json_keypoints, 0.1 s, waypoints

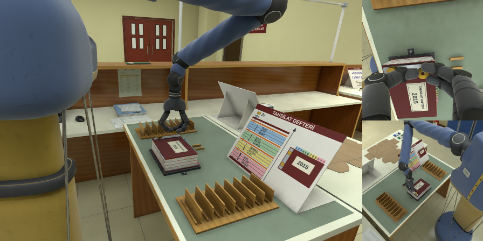R 394 -485 904, 0 0 -100, 11 -99 0, 10, tips 0 -20 159, 15 6 160, -15 19 162. Base. Camera -664 -379 1333, 94 -12 -33, -12 -99 3
{"arm": {"points": [394.2, -485.3, 1023.8, 392.6, -470.8, 903.7, 395.7, -500.2, 903.8], "thumb": [0.0, -19.5, 158.7], "index": [15.2, 5.8, 159.6], "middle": [-15.2, 19.3, 162.2]}, "base": [0.0, 0.0, 0.000]}

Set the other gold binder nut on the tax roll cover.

{"arm": {"points": [391.8, -485.3, 1024.3, 390.8, -475.3, 904.3, 392.9, -495.2, 904.3], "thumb": [0.0, -11.0, 154.2], "index": [15.2, 8.8, 161.6], "middle": [-15.2, 3.3, 152.2]}}
